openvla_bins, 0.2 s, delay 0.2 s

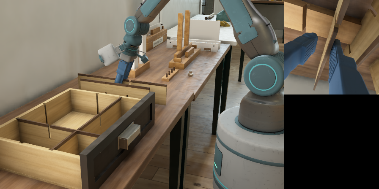R -96 -56 1398, -30 84 44, -38 32 -87, 26. Base. Camera 1328, 0 -94 -35

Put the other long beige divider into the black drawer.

128 129 128 128 128 128 74 128 128 128
